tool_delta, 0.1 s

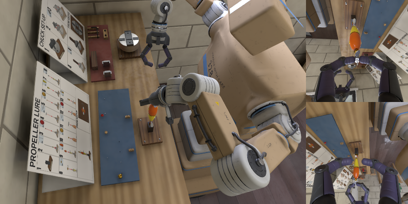R 65 728 642, -2 87 -50, 100 0 -5, 21, tips 0 -19 130, 0 18 131. L 54 699 457, -22 87 44, -93 -6 -35, 7, tips 0 12 130, 0 -11 130. Base. Camera 944, 6 84 54, 100 -8 0

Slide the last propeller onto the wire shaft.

R500500501500500500501t500500500i500500500 L503499505503500505493t500499499i500503499 B500500500
